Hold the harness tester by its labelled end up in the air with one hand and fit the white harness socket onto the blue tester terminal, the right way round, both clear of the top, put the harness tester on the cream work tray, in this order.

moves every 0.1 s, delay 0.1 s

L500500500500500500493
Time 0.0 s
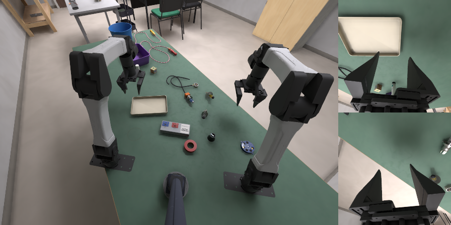C553 R598633360499600498401499517075 L453634384500600498401501516075

R497501501501498500500 L502501502500498500500
R492502502502495501500 L506502504501496499493
R481504501503489503500 L514504510501490497500
R468504501506482505500 L525507517501483495493
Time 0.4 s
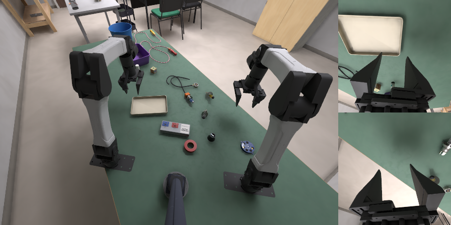C553 R597634360498600499401498513075 L454635384501600499401501513062

R456505498509476506500 L537510524501476493500
R448506494510471507500 L545511527500471491493
R445507489510468508500 L549511529499468489500
R445508485511467509500 L550510529498467488493
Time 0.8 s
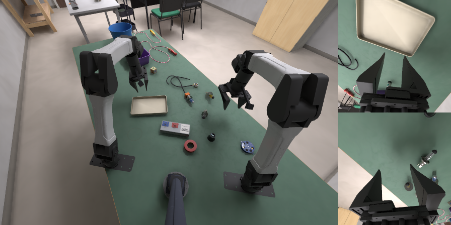C553 R579637359489599506403490478075 L468638393511599501403511478048

R446508482511467509500 L550508529497468488500
R446506481512467510500 L549507530496470488493
R448505481512467510500 L547507530495471488500
R448504480513468510500 L546506529494472488500
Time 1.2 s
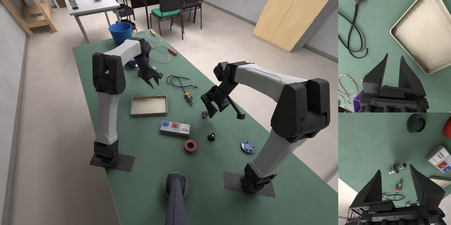C553 R557641353472595512424486437075 L487640404525597505424523439034

R447503480514468511500 L546505529494474487500
R447501479514469512500 L545503529495476487500
R450501479513471511500 L542503527495479487500
R455501480512475511500 L537504524495483488500
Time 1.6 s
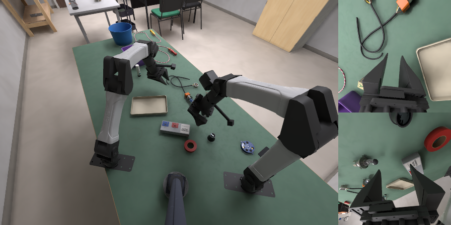C553 R536642345454588513459492409075 L504641415538592509455528415034

R465503485510481509500 L528506518496488491500
R477504490506488506500 L518507512498493495500
R487504494503494503500 L511506506499497497500
L507505503
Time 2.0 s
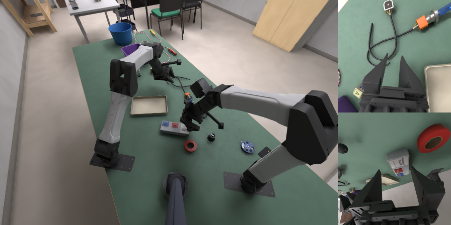C553 R524644341443582511480499402075 L512642421545588512471528408034

hold
hold
R498500498 L504504501500500499497
R495503497502498502500 L506507501
R490507495503498504500 L508514501499501499497
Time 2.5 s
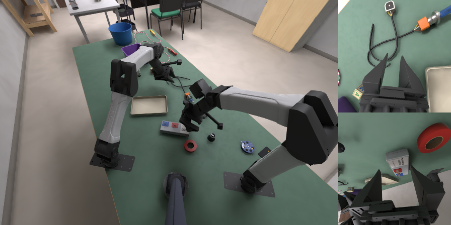C553 R523644341443581511480500402075 L513642421546588513471528409031

R486512493504498505500 L511523500499502499500
R483514493504498506500 L514530500499503499500
R485515496 L514530499
R489516499502499503500 L511528498
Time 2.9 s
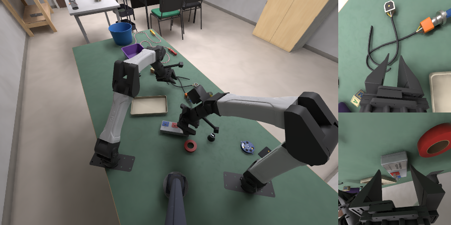C553 R519649339439578513483503402075 L516648422547587513470529409028

R492517500 L508524498
R496518498 L506521498
L503516498
R500508498
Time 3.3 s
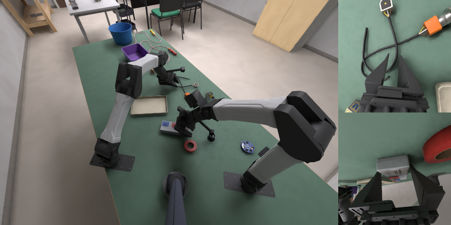C553 R515654339436575515484505401075 L519655422548587513469530410028

R500505498
R500505498499500499460 L502510497498500500472
R500505498499500499460
R501505499499501499460 L501509498
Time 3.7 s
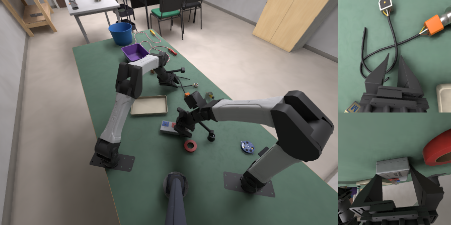C553 R515655339436576514484505401062 L520656422548587513469530410019

R501505500500501499490
R500505499500501499490
R501505500499501499490
hold
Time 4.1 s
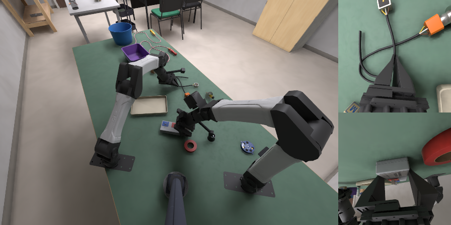C553 R515654339436575514484505401060 L519656422548587512469530410004

R501505499500500499500
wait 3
R501501500 L501502498
R501497500 L500497498
R500490499 L500486496
R500481499 L500475496
R500474501 L496466496
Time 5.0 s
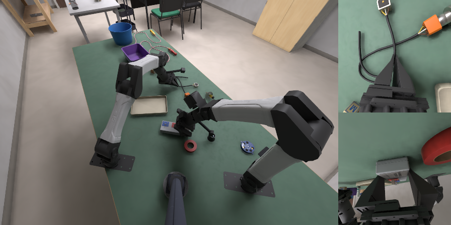C553 R515654338437576514484504401060 L519655421547588511469528409004

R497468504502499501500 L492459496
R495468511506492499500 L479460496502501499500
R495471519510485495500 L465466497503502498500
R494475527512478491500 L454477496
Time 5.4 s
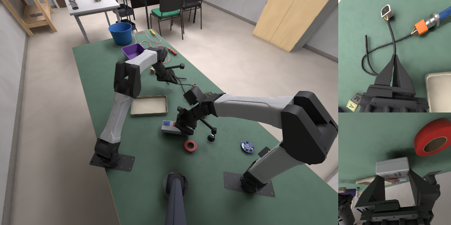C553 R517647338440579510487503401060 L515646419546588509468526409004

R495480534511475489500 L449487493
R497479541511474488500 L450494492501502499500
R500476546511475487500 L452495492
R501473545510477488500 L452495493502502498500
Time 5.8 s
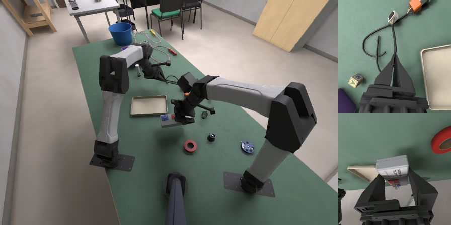C553 R516640349450587503521516404060 L495642418546588510467528410004

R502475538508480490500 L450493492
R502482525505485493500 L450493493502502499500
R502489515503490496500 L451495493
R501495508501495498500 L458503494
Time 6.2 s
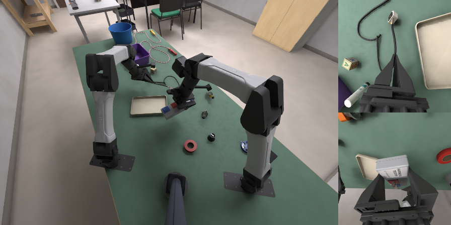C553 R517631363463593501550521416060 L476643416547588510465529411004

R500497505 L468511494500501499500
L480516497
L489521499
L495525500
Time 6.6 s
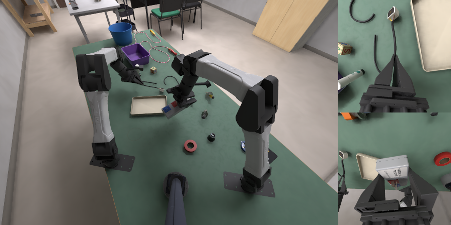C553 R517630364465594499554519418060 L462646414547588510464529412004

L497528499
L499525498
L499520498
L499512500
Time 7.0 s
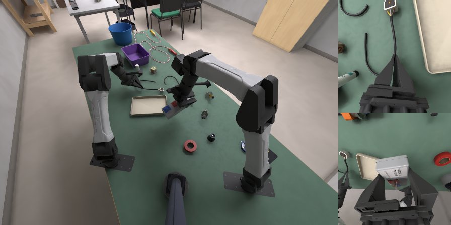C553 R517630364465594499554519418060 L461655414547588510464529412004

L500507500
hold
hold
L500504499500500498512
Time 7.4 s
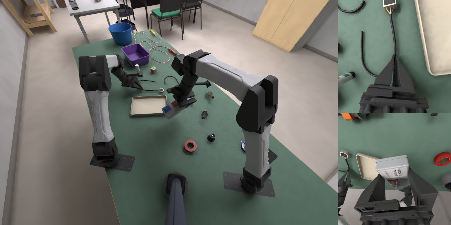C553 R517630364465594499554519418060 L460657415547588510464529412004

hold
hold
hold
L501500500499500499504
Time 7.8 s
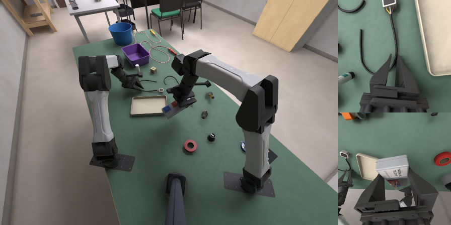C553 R517630364465594499554519418060 L460657414547588510464530412016

L503496500
L506488500498498499508
L510479501497497499500
L519474501496495500508
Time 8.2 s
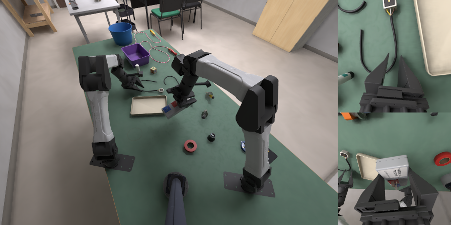C553 R517630364465594499554519418060 L461655414547588508466527410028

L530475501494492501500
L538480500492490502506
L542485500491489503500
L541487500491488503506
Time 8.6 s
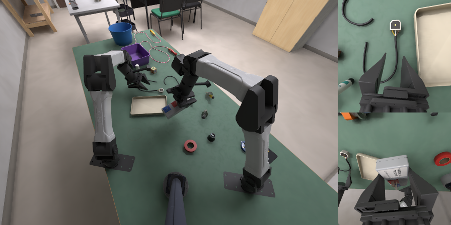C553 R517630364465594499554519418060 L474650413546589503475516404042

L538488501491488503500
L530491501492491502500
L522496501494494502500
L513503499495496502500
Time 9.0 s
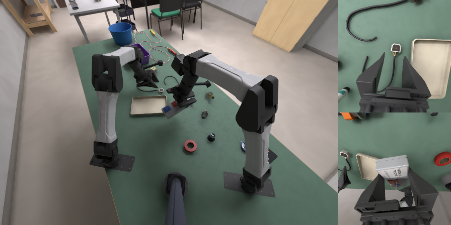C553 R517630364465594499554519418060 L487645413544590499489505401048

L505507499
hold
hold
hold
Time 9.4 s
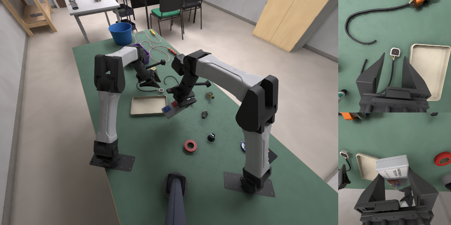C553 R517630364465594499554519418060 L490645413543590498491502400048

L500508500
L501512499
L501521498498500501500
L502529496496500502500
L504530496
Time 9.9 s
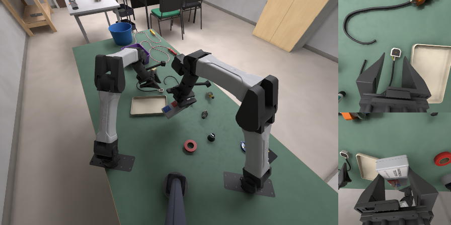C553 R517630364465594499554519418060 L490649413543590497491501400048

L505526497
L504522498
L502518498
L501514498
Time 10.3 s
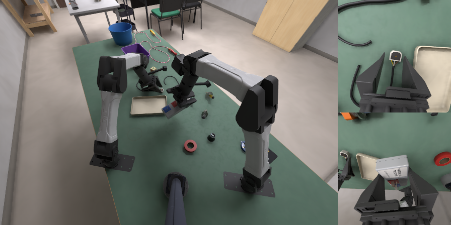C553 R517630364465594499554519418060 L492656413542590496491500400048

hold
hold
L500508498498500501460
L500508498498500501460
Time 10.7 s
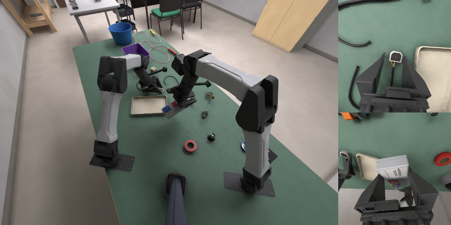C553 R517630364465594499554519418060 L492657412542590496491500400048

L500508498499500501460
L500507499499500501470
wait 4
L500501499
L500495499
L500486499
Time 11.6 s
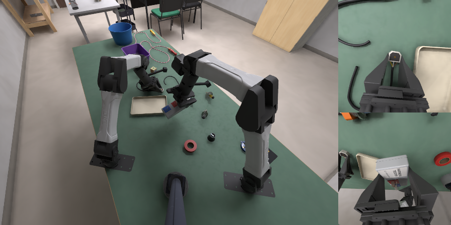C553 R517630364465594499554519418060 L492657412542591496491500400029

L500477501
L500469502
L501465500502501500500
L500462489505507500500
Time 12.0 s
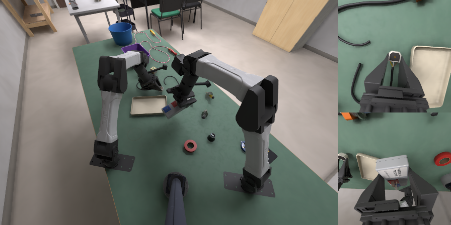C553 R517630364465594499554519418060 L492651412542591493491497400029

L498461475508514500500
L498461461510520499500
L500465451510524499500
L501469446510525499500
